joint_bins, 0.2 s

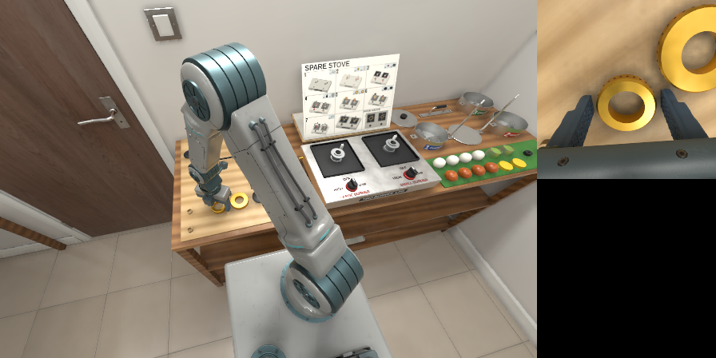R joints -29 37 4 122 -7 21 70, 412 227 22, 0 0 -100, -51 -86 0, 68. Torso joints 546. Base. Head -14 54. Camera -6 133 727, 57 -14 -81, -24 -97 0

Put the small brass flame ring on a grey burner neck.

128 128 128 128 128 128 128 64 128 128 128 128 128 128
